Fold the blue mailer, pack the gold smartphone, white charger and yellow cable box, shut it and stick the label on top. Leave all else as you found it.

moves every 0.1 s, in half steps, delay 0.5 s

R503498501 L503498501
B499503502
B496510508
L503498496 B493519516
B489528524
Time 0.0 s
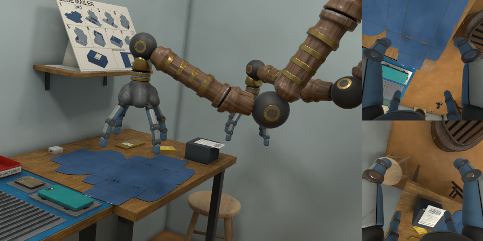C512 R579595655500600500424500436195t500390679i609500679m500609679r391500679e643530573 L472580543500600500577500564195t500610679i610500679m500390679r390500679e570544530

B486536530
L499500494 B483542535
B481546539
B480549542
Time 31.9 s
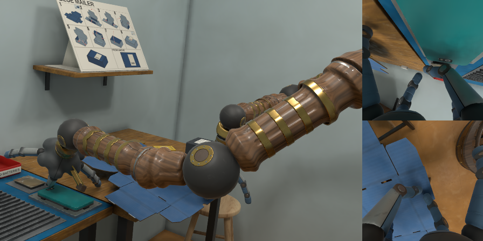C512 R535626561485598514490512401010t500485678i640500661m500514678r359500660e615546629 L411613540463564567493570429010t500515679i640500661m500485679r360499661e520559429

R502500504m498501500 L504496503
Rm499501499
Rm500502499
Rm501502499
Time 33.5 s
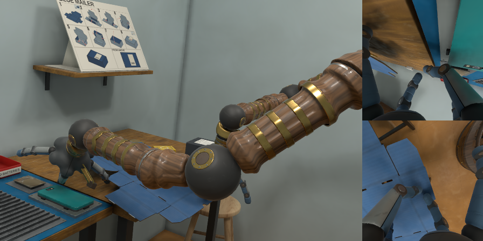C512 R534626562485598514490512401011t500485679i640500661m500515679r359500660e615546629 L418613550464563569493572431010t500515679i640500661m500485679r360500661e522561432

R502494499497500495500m499502500 Li501500500
R502492499493502488500 Li502500499
R501486497492502482500m501501500 Li502500498
R501484497490502478500 L502498499i501499499
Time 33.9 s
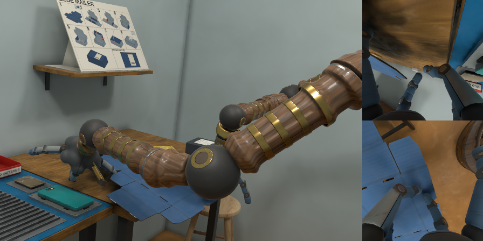C512 R534626562485598514490512401009t500485679i640500661m500514679r359500660e615546629 L423614558465562570493573432010t500515679i639500661m500485679r360500661e522562435

R498482496488502479500m501500500 Li500499500
R497482499488502479500
R496484497488502479500r501500500
R498490492486508483500r503500501 Li499500500
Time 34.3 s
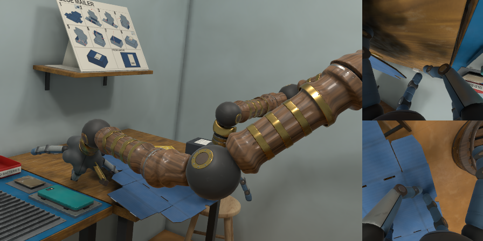C512 R535625562492599511490510401010t500486679i640500661m499515679r359500660e614546629 L424614559465562570493573432010t500515679i640500661m500485679r360500661e522563436

R498496483483516489500r505500503e497510490 Li499500500
R498502476481522495500r505501503
R498506471480528497500 Li501499499
R497508470478530498500r503502502 Li504498498
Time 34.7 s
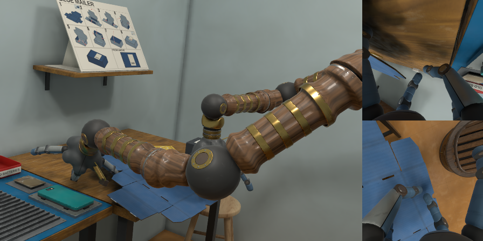C512 R534621561508600502490503401010t500486679i640500661m500515679r359500660e609544626 L424614559465562570493573432010t500515679i640500661m500485679r360500661e523563436

R495508471477530499500 Li506497497
R493506472477530499500r502500501 L503496501501500497500i506496497
R492506473477530496500 Li503496497
R489504472476530497500r501497501 Li498496500
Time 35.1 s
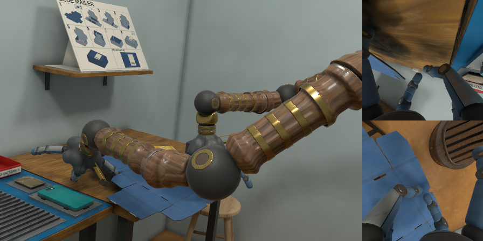C512 R533619556511599488477491403010t500486679i640500661m500515679r360500661e609546625 L424614559465562570493573432010t500515679i638501662m500485679r360500661e523563436

R490504474476528497500r501495501 Li499497500
R489506476475528500500r501493500e531536481 Li496498502
R486504478474530503500r502491501 Li495500503
R486504478473530501500r503491502 Li495501502
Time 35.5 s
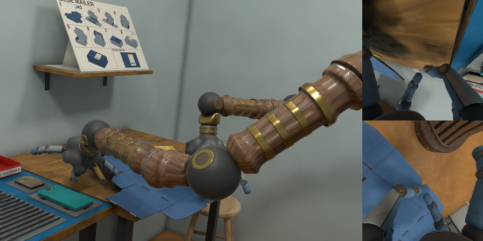C512 R530619549503596471456475414010t500486679i640500661m500515679r360502661e617555623 L424614559465561571493573432010t500515679i643500659m500485679r360500661e523563436

R487502480473530501500r504492502 Li498502501
R485500481474530503500r505495503 Li503501498
R485500481472530504500r506497503 L504496498501500497500i506499497
R485498481472530504500r506502503 L504498500503504494500i506496496
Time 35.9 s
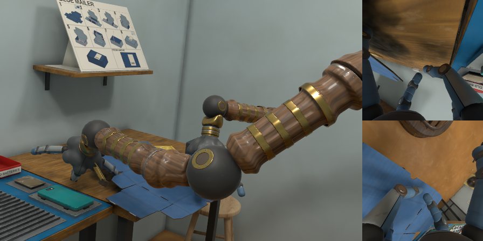C512 R527618543490590458441460430010t500486679i640500661m500515679r359501660e625563620 L424614559465561571492573432010t500515679i639499662m500485679r360500661e523563436

R485498481473530506500r506505503 L508498502508508489500i506493496
R486500483473526508500r504506502 L515498506511512483500i507490495
R487502484473524513500r501505501e551546444 L520502507514516476500i507489495
R489502488472522515500r497499499 L526500511514518472500i509492493
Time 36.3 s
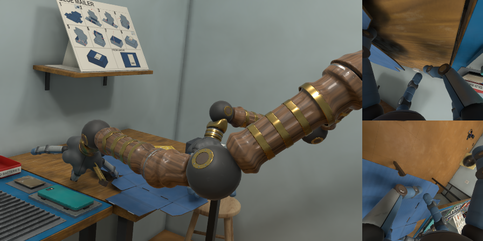C512 R522617539474581448432446451010t500486679i640500661m500515679r359496660e635573615 L424614559465561571492573432010t500515679i636503663m500485679r360500661e523563436

R490504490473520517500r494492497 L533498514512520473500i509497493
R489504492473520517500r494489496 L539492517508524477500i509504493
R487502493473520517500r495489496 L547488522505526484500i508510493
R488500495473520517500r498489498 L555486529501524490500i508512493
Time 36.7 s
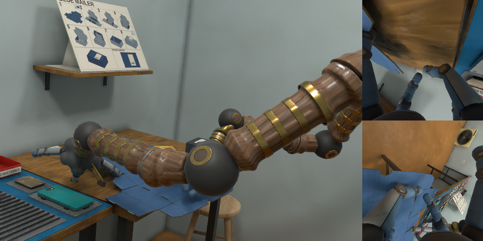C512 R517614536455569444429434475010t500486679i640500661m500515679r364505662e647583604 L425614560475560576494578437010t500515679i636498664m500485679r360499661e521562437

R489500497475520516500r501489500 L559486532500524496500i509511493
R491500496477516513500r503489501 L561488528501518497500i511503492e497494511
R495502496482510508500r505490502 L563496523499512498500i511493493e507508496
R499506494486502503500r506492503 L563508511i511488493e518524483
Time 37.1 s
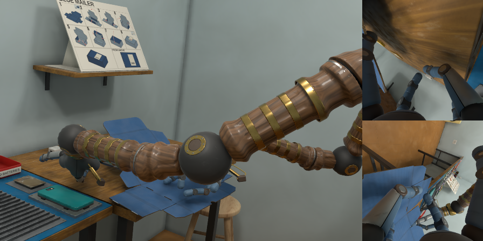C512 R514613534435552444439421497010t500486679i640500661m500515679r358503659e660593589 L432613563498556583498583444010t500515679i632497667m500485679r360500661e518558444

R502506495488498500500r505494503 L558512498i510488493
Rr503496501 L544512489i509489494
Rr500498500 L531512490i508489494
R502506495489496497500r497500498 L519508494i507493494
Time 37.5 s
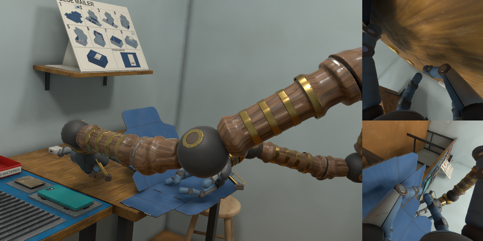C512 R510611534421536451451414515010t500486679i640500661m500515679r359498660e669596581 L443611569511555583491584446010t500515679i632511665m500485679r360500661e517556447

Rr494500497 Li502500498
Rr494499497 Li500510499
Rr494496496 L504502500i499511500
Rr495493496 Li499512500
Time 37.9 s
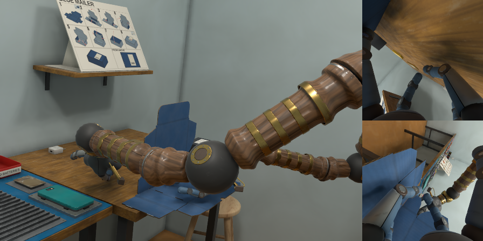C512 R510611535419534452453413517010t500486679i640500661m500515679r364498662e671596580 L453613568512555582490583446010t500515679i639496662m500485679r360500661e522562441

Rr497490497 Li501512498
Rr500489499 L504502498500502500500i505510496
R502504499r501489500 Li508505494
Rr502489500 Li510497494
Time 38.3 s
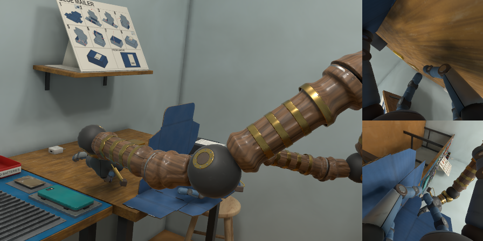C512 R510611534420534450453414518010t500486679i640500661m500515679r360503661e670596580 L455614568512555583491583446010t500515679i636496664m500485679r360500661e523564440

Rr501489500 L498500496498498501500i509490494
L489498492498492501500i509488494
Rr497491498 L476500486500484500500i509489493
Rr495492497 L464504484501478502500i508491494
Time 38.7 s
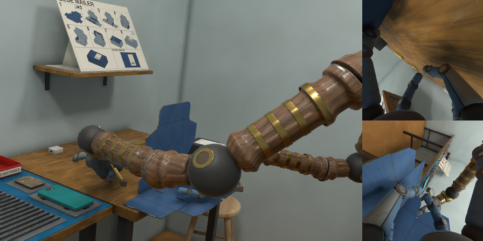C512 R510611534420533450453413517010t500486679i640500661m500515679r360501661e670596581 L454614568513555583492584446010t500515679i632507665m500485679r360500661e523563441

Rr494494496 L461508483497474506500i506497496
Rr494495496 L467508486495474512500i503504498
Rr496496497 L471502484493478520500i498511502e512510475
Rr499497498 L473498480488480525500i497511502
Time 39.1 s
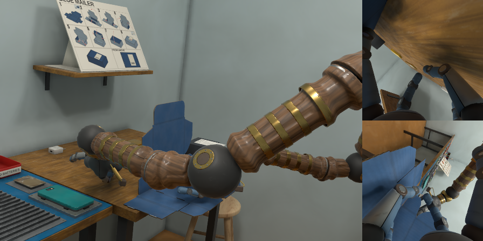C512 R510611534420534450453413517010t500486679i640500661m500515679r362499662e670596581 L452614567509555583494583445010t500515679i638497662m500485679r360500661e523564440

Rr502497500 L475492475486480524500i496511502
Rr503496501 L475490471482482521500i497508501
Rr504495502 L468488463483486519500i496502501
Rr502493501 L465488453487492514500i499495500
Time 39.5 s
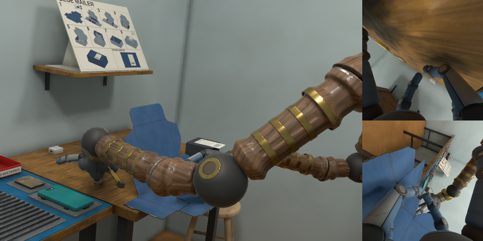C512 R510611534420533450453413517010t500486679i640500661m500515679r360499661e670596581 L443615564490557582499582443010t500515679i644495658m500485679r360500661e526567436

R506488494r500492500 L461488442491496509500i502493499e491486475
R511468491r497491498 L458490436494498506500i504494498e486482471
R524458498499494494500r495493496 L470488437493492499500e493488474
R542462509507488492500r497502498 L487482439491484496500e503496476
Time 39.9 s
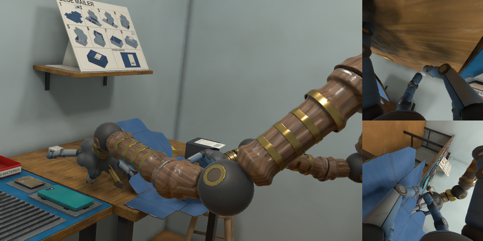C512 R510611534420534450453414518010t500486679i640500661m500515679r362501661e670596581 L436614558469562572493574433010t500515679i639508661m500485679r360500661e528568431

R557478521512482489500r499506500 L504478445490478494500
R568498531517476486500r499507500e507474562 L516478450486472492500
R569508538521474484500r500504500 L524478452485470490500
R570512539522474481500 L526476452485468490500
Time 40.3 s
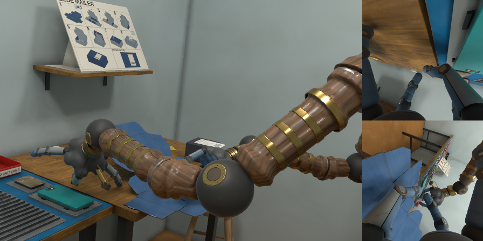C512 R512607533421534449451415518010t500486679i640500661m500515679r361493661e670596581 L427612545463565567492569428010t500515679i640501661m500485679r360500661e527566425

R570512539522474481500 L525476450485468490500
R569510542523472483500 L527474453485470490500
R570508544523472483500 L525478463486474492500
R570508544522474481500 L520484473490482494500
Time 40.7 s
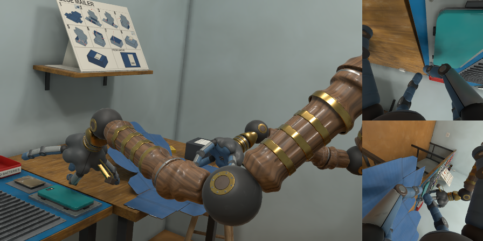C512 R525604538433547443442419501010t500486679i640500661m500515679r359499660e673592591 L427608532456572554509563423010t500515679i640500660m500485679r360500661e530567419

R569508546523474480500 L525494484493494495500
R569506546523472480500 L537500489493504495500e501498490
R569504546522472481500 L559508486491514491500e507500480
R567504547523474483500 L579510482489522488500e515504473
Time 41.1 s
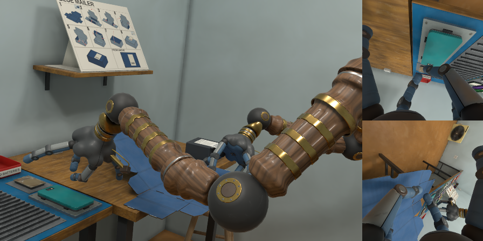C512 R540608547451565441434429476010t500486679i640500661m500515679r360500660e675583608 L432603520451580535531554422010t500515679i640500660m500485679r360500661e533569417

R566502548524474482500 L593512478486526487500e520506471
R566502548523474480500 L595512477486528487500e519504471
R566500550523474480500 L592512477487528484500e515502473
R565500551522474481500 L591512475487528484500e512498475
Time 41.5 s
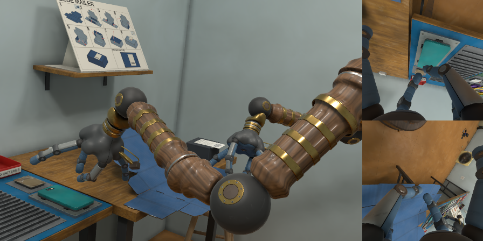C512 R556610558472580446432444452010t500486679i640500661m500515679r360500660e674571623 L439602516453583529535548419010t500515679i640500660m500485679r360500661e533569416

R562498550522474481500 L588510474485528485500e507496476
R562498550523472480500 L587508475485528485500e505494479
R560496551523472480500 L584508474485528485500e501492481
R560494551524474482500 L582506475485528485500e499490482
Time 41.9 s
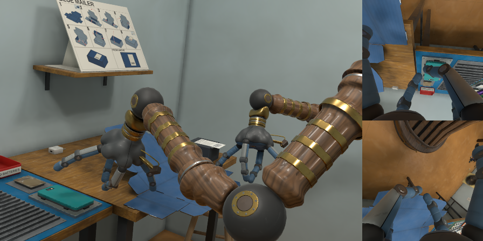C512 R571611569493590457437463432010t500486679i640500661m500515679r360500660e673559635 L459605511466590529522537410010t500515679i640500660m500485679r360500661e539571409

R551496543519478485500 L582504475485528485500e496490484
R535496531514484488500 L580502474485528485500e492488486
R520498516510490492500 L576504476487528484500e477468479
R508498507 L572504477486528483500e458442469
